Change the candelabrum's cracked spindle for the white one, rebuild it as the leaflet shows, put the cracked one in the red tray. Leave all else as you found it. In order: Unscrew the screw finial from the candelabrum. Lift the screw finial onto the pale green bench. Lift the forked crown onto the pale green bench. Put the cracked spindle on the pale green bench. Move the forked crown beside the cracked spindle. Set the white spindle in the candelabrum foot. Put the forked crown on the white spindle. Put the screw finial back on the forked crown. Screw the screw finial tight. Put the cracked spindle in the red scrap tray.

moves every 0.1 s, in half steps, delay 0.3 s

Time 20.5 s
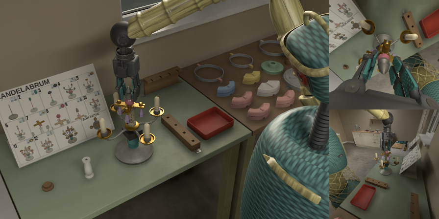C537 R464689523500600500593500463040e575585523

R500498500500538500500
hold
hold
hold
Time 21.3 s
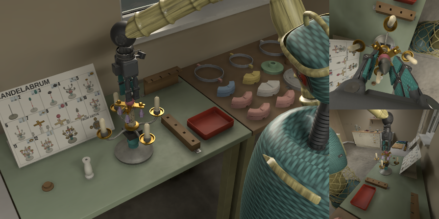C537 R464689523500600500549500413040e571579506

hold
hold
R500500500500498500482
R500500498500484500500
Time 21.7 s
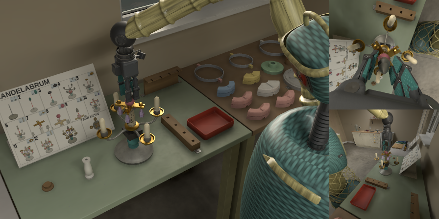C537 R464689523500600500549500413040e571579506

R500500498500466500500
R500500500500436500500e513518550
R500500500498410500500
R500500500498398500494e518536580
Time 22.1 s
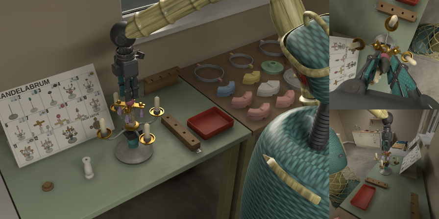C537 R464689523500600500556500417028e571579507

R500500498498396500500
R500500498498396500500e515542576
R500500498498396500500
R500500498496396498500e511548569
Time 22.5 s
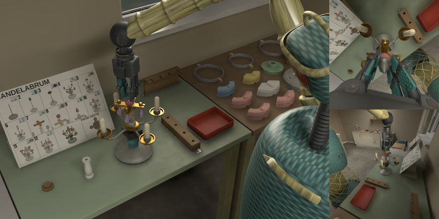C537 R464689523500600501595500469027e574584519

R500500498496398498500
R500500498498396498500e506550559
R500500498498396500500
R500500498498396500500e503550551
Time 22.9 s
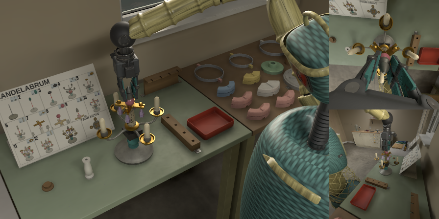C537 R464688523500600501589500545027e577592534

R500500498498396500500
R500500498498396500500e502550544
R500500498498398498500
R500500498496398498500e498548538
